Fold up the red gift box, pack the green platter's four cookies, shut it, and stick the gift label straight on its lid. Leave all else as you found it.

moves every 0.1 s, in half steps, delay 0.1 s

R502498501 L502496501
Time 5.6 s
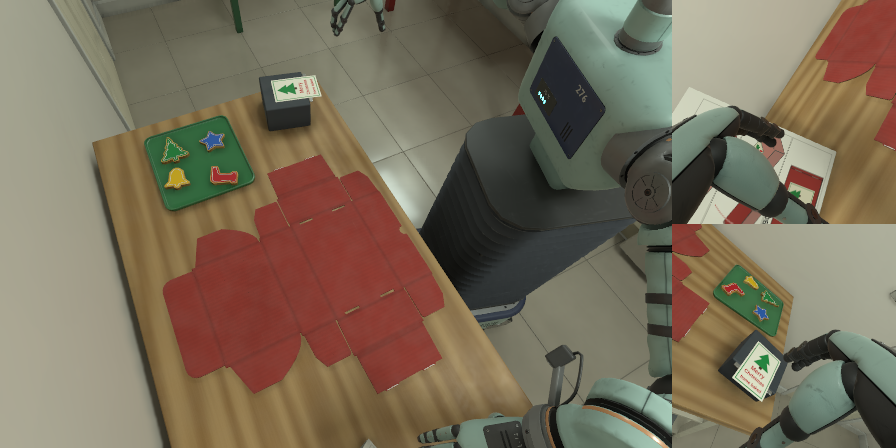C561 R520628440500600500401500485080t513490603i518589604m503590605e568616507 L545640249500600500599500515080t513510603i518411604m503411605e627639256

R504490501e512462510 L503490503e519468490
R504474501e533404519 L504474501e546414478
R506456502499500502500e539380516 L507456501499500502500e554374477
R506446502e531396507 L507446501e545366485
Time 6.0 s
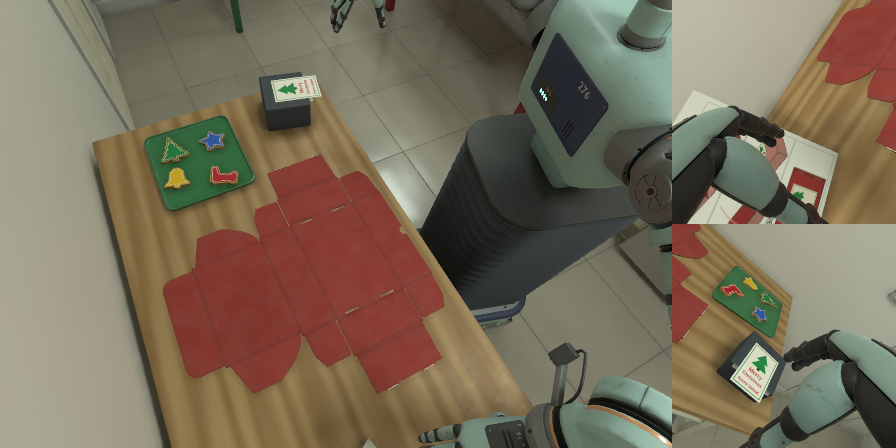C561 R520625440500600500401500485080t513490603i518589604m503590605e571606509 L545636249500600500599500515080t513510603i518411604m503411605e632630254

R503448503e518418499 L503448503e530374491
R499458502e511438499 L499458502e521396496
R496472502e507452498 L497470500e513414500
R496484502e507460498 L497482500e511426499
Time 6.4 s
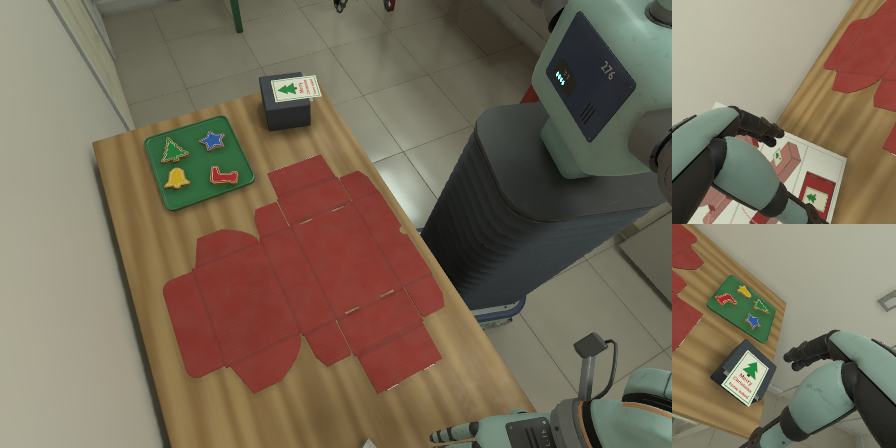C561 R520615440500600500401500485080t513490603i518589604m503590605e576586509 L546627249500600500599500515080t513510603i518411604m503411605e639603251

R502496501500500500500 L502496501e504456501
hold
hold
hold
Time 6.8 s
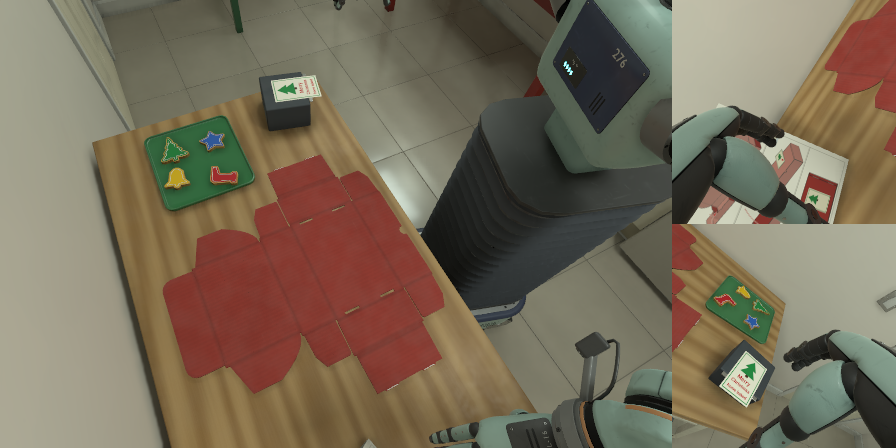C561 R520614440500600500401500485080t513490603i518589604m503590605e578581509 L546626249500600500599500515080t513510603i518411604m503411605e641593252

hold
L502494501 B502500505
B507498519
R500496500 B513497537
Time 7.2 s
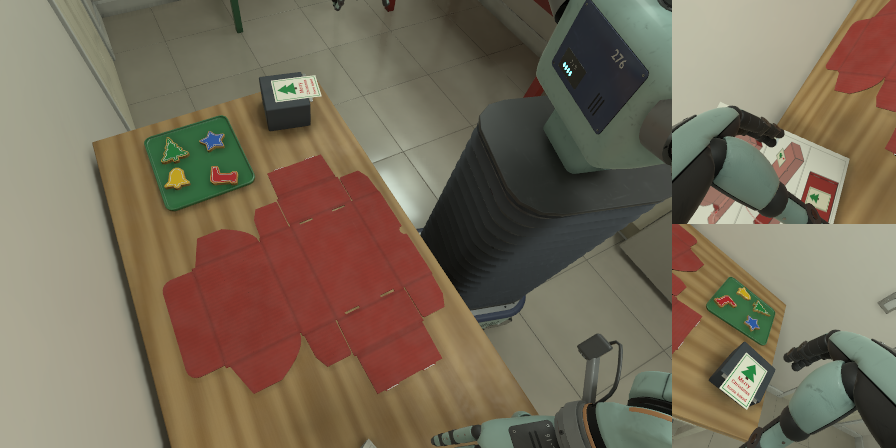C561 R519614439500600500401500484080t513490603i518589604m503590605e577581509 L547625248500600500599500516080t513510603i518411604m503411605e642593252

L496498502501500498500 B518496551
B521496560
B522496562
B521496557
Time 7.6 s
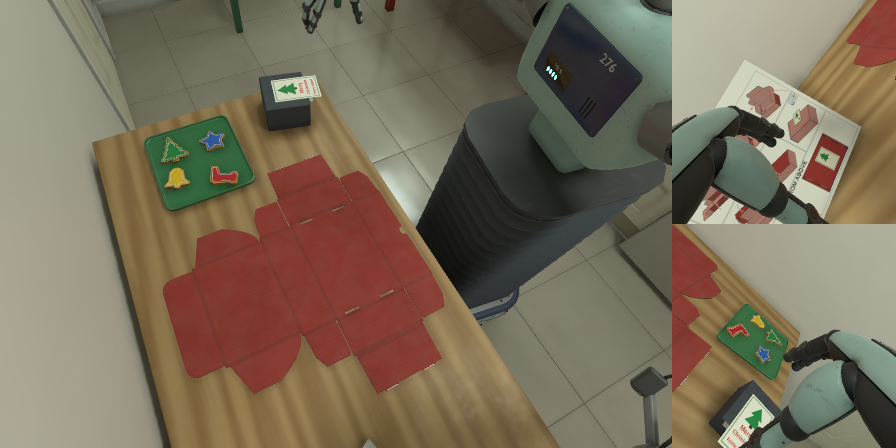C561 R503614419500600500405500468080t513490603i518589604m503590605e552581499 L561625236500600500595500532080t513510603i518411604m503411605e653593254

L507496501 B517496546
B511498532
hold
hold
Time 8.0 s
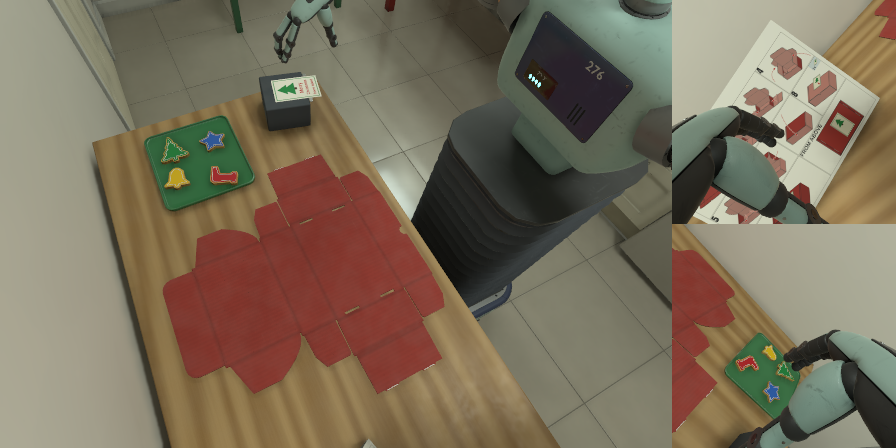C561 R493614403500600500410500457080t513490603i518589604m503590605e530581487 L574626228500600500590499543080t513510603i518411604m503411605e665593258

hold
hold
hold
hold
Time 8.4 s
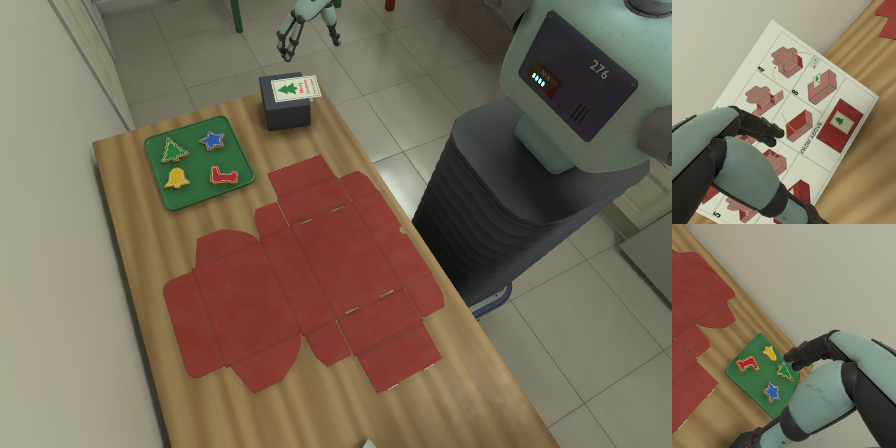C561 R495613403500600500410500457080t513490603i518589604m503590605e530581486 L575625228500600500590500543080t513510603i518411604m503411605e665593258

hold
hold
R505496504
hold
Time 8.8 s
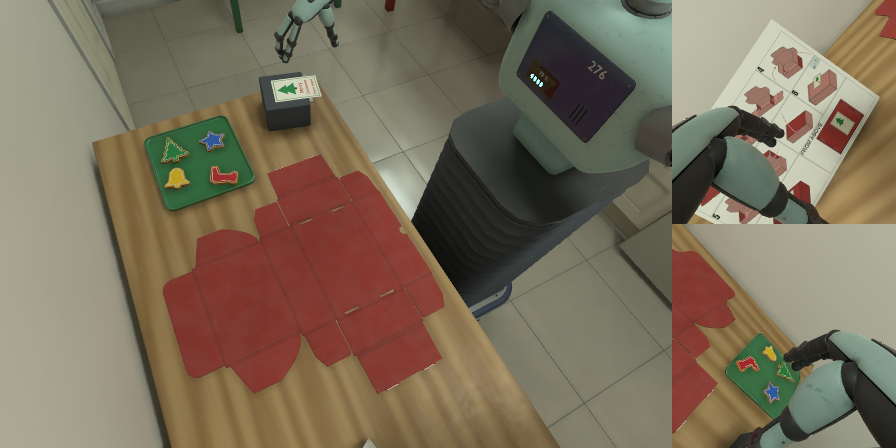C561 R494614403500600500410500457080t513490603i518589604m503590605e529581486 L574625228500600500590500543080t513510603i518411604m503411605e665593258

hold
Ri499500500m500494500
Ri497500500m500472495
Ri496500500m501453477
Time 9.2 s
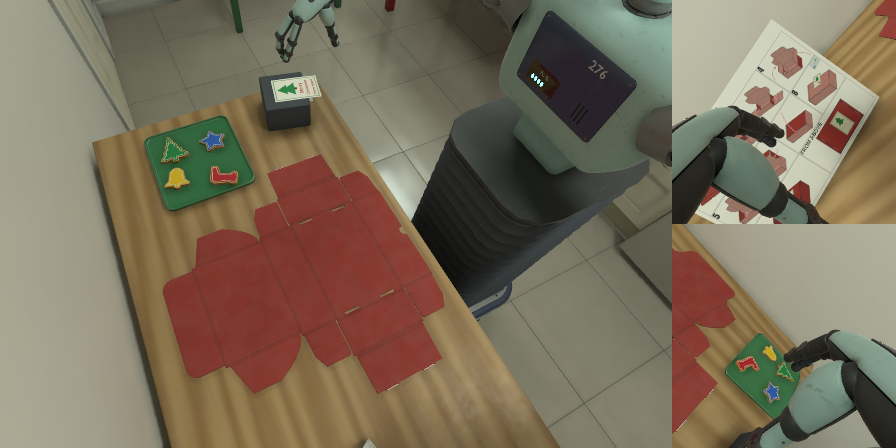C561 R494614403500600500410500457080t513490603i517589604m503586605e529581486 L574625228500600500590500543080t513510603i518411604m503411605e665593258

Ri496500500m502456463
Rm503475466
hold
Rm500498493
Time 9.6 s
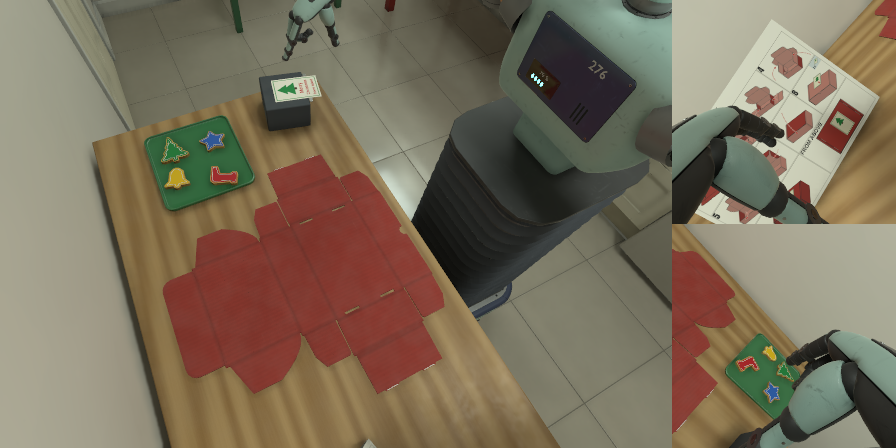C561 R494614403500600500410500457061t513490603i513588604m505538569e530581486 L574625228500600500590500543080t513510603i518411604m503411605e665593258

Rm500499495
hold
Li499500500m500506500
Li498500500m500528495
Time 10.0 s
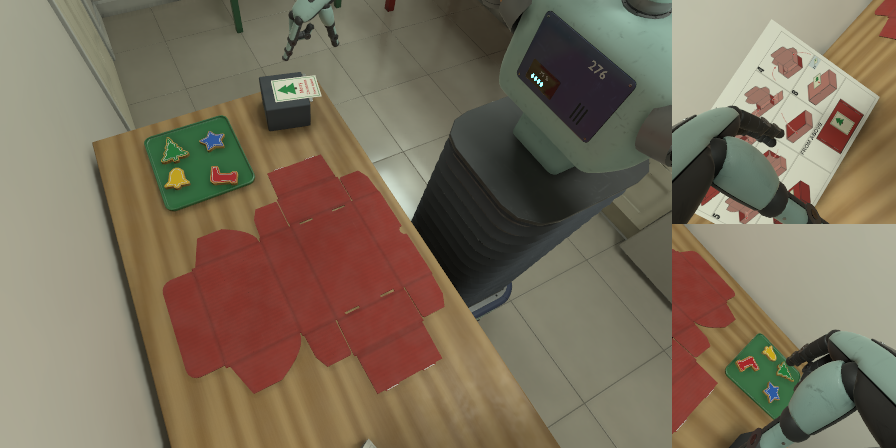C561 R494614403500600500410500457060t513489603i513588604m505536563e530581486 L574625228500600500590500543080t513510603i518411604m503411605e665593258

Li496500500m501547477
Li496500500m502544463
Lm503525466
hold
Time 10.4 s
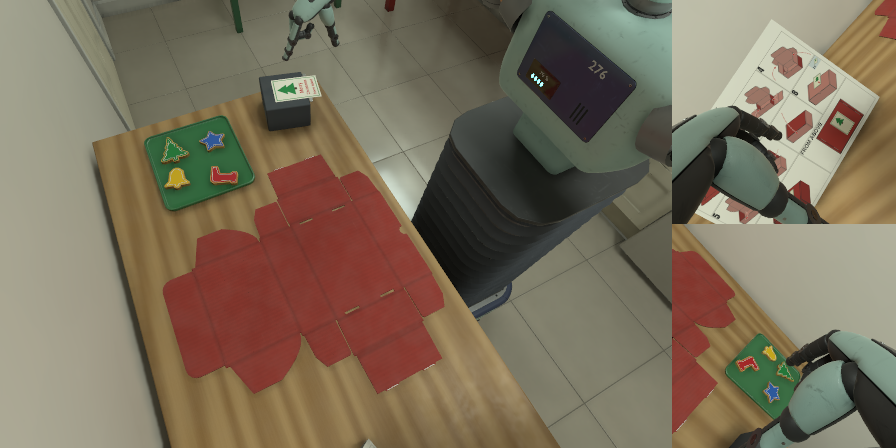C561 R494614403500600500410500457060t513489603i513588604m505536563e530581486 L574625228500600500590500543064t513510603i514411604m504455585e665593258

Lm500502493
Lm500501495
R504500498500498500500t500502501i500497501 L501498506
R516514490500486500500t500508501i500492499 L488506521500506500500
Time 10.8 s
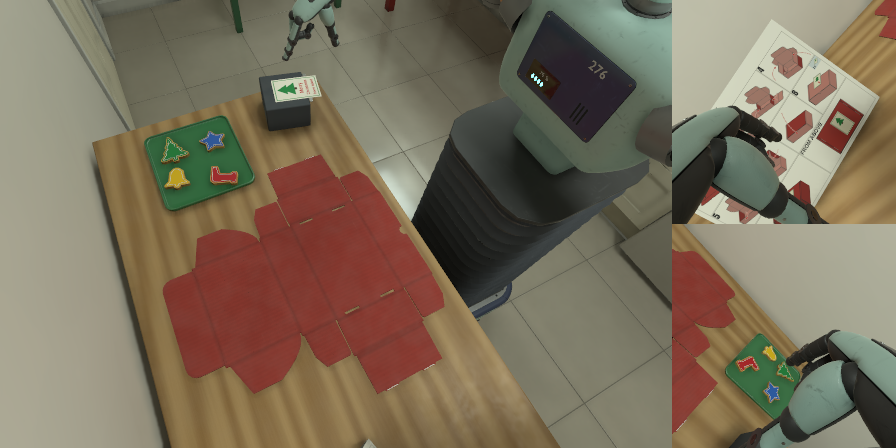C561 R494614403500600500410500457060t513489603i513588604m505536563e530581486 L574625228500600500590500543060t513511603i513412604m505464564e665593258

R530532478503472500500t500511498i500488493 L474516541500514500500m500500499
R545552467504456498500t500512494i500488489 L461526561500522500500
R555564457504446498500i500490488 L450534578500528500500
R560570451504442498500i500492492 L445538584502530501500e458550489
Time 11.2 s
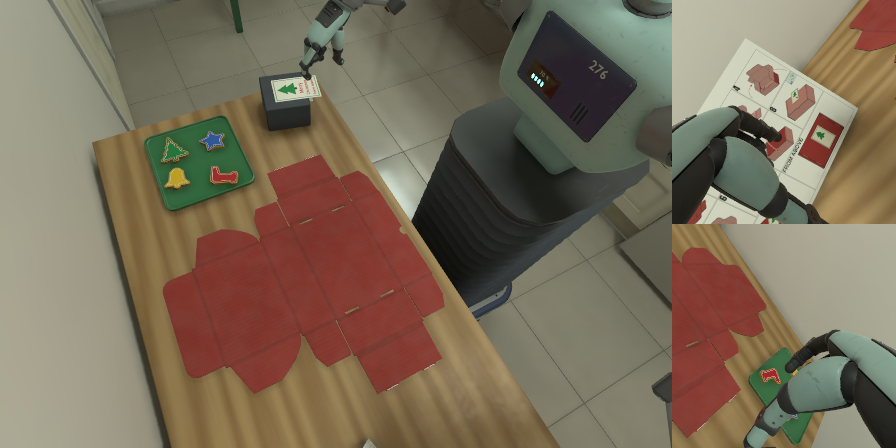C561 R502623397500600503424502435038t513504602i513572597m505536563e528585486 L567630238501600500595499532060t513511603i513412604m505464562e662594257

R560570451504440498500t497498492i500497496 L445538584502530501500
R562570452504438498500i500497499 L445538584500530503500
R563570451504440498500t499499488 L445538584500530503500
R563570451504440498500t499502493 L446538585500530500500
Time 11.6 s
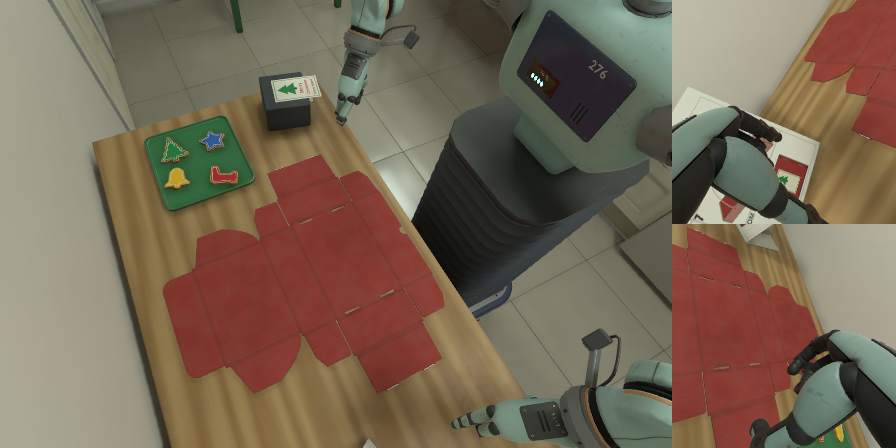C561 R515639386499600507460506408032t513507597i513567592m505536563e523598480 L555640256500600500600500510060t513511603i513412604m505464562e652605255

R562572452504440498500t499503495 L446538585500528500500
R562572452504440498500t500503497 L445538584502528501500e429562512
R562570452506440499500t500503499 L445538584502530501500
R562568452506440499500i500496499m500500499 L445538584502530501500
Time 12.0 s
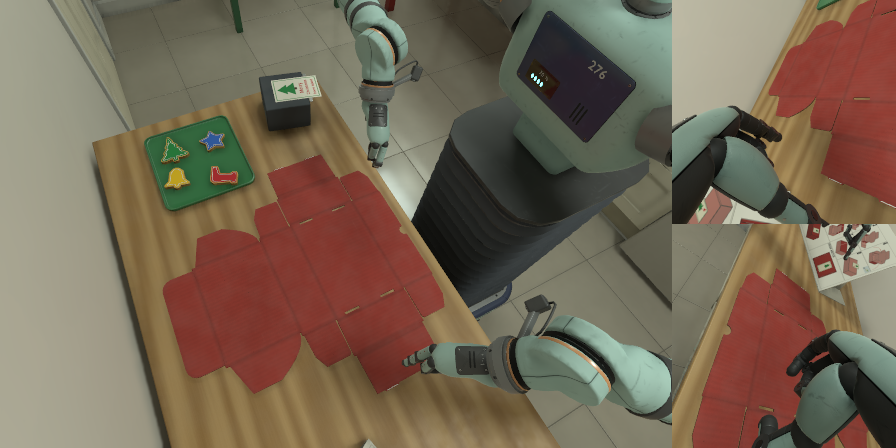C561 R528656375497599510505510401028t513510591i513565592m505536563e519614468 L542649274501600500599499488060t513511603i513412604m505464562e637617256

R562568452504440498500t500502500i500500499m499500500e501564429 L446538582500530503500
R558568457504446498500t500502499i500501500m499500500e509562432 L448538584500530503500
R550568463503454500500m500500501 L446536585500528500500
R536564475503466500500 L445538584500528500500
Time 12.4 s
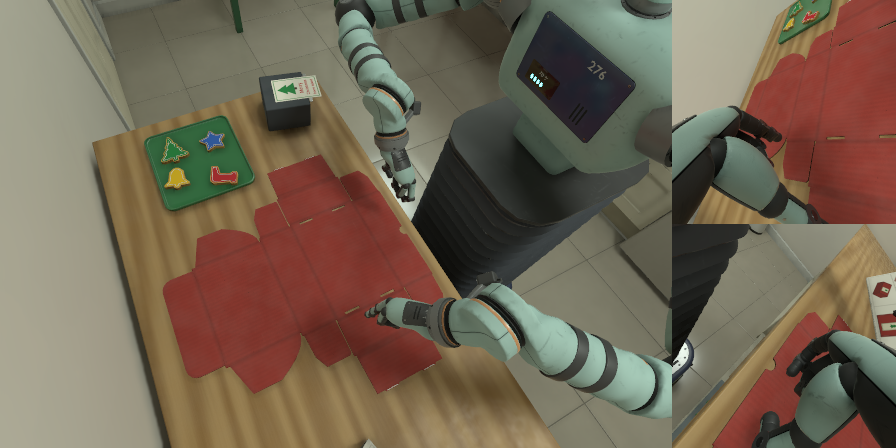C561 R541671365493599512546513412025t513513591i513565591m505536562e519628453 L530658293500600500594500465060t513511603i513412604m505464562e622627261

R523556485501480498500m501500500 L445538584500530503500
R511548493500490500500 L445538584500530503500
R504538498 L446538582500528500500e429528559
R503520503 L446538582500528500500
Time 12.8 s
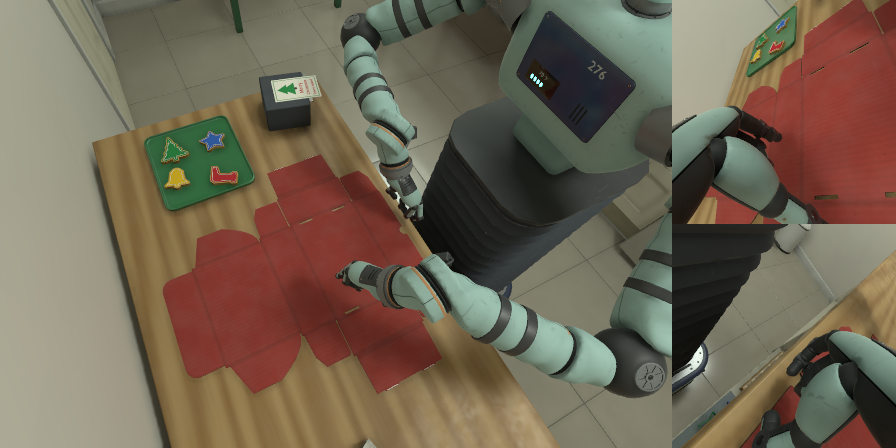C561 R545684362492599512558514420025t513513590i513566592m506536563e522636446 L517667311500600500584500445060t513511603i513412604m505464562e605633271

L447540581499528502500
L456544567500524503500
L470548550502516501500
L483548527502508501500
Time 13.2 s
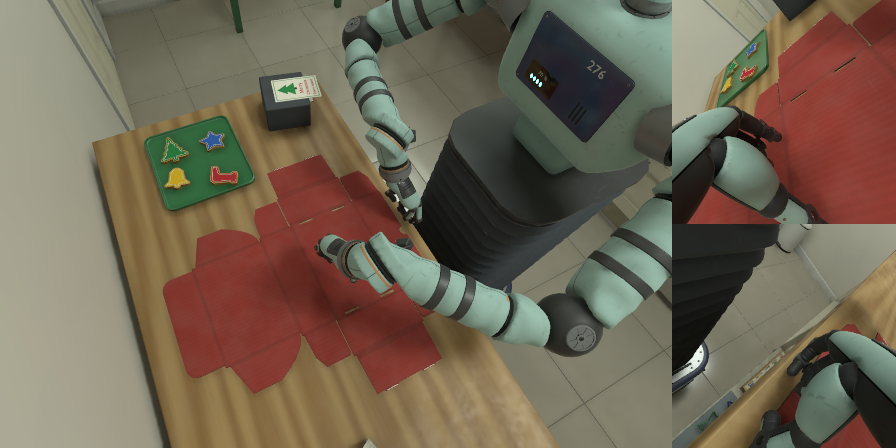C561 R545686362492599512558514420025t513513590i513566592m506536563e523638446 L506677327501600500571500430060t513511603i513412604m505464562e591637285

L495542509499504502500
L502532501
L503522500
L503518500
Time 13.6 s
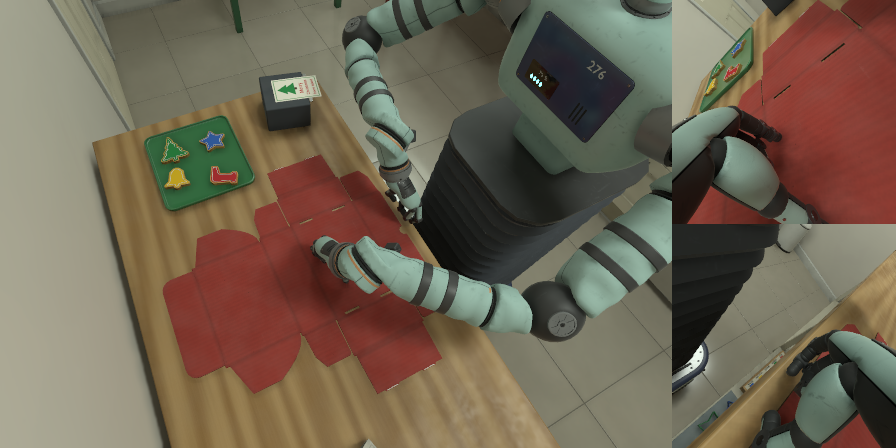C561 R545686362492599512558514420025t513513590i513566592m506536563e523638446 L504686329500600500569500428060t513511603i513412604m505464562e588640291

L503524497
L503526497i501499500
Lt501498501i501498500
Lt502497501
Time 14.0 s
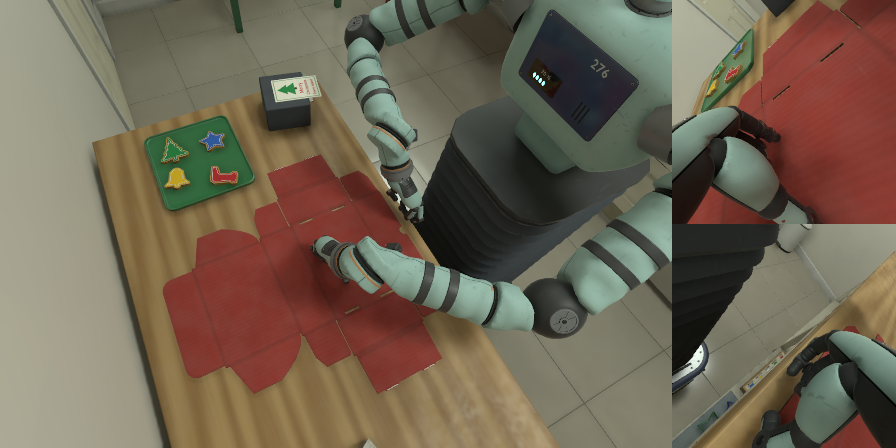C561 R546686362491599511558514420025t513513590i513566592m506536563e523638446 L504686330499600500569501428062t511512603i512412604m505464562e588640292

R497498497
R497500497 Li502498499
R495510493
R495518491 Lt502496502
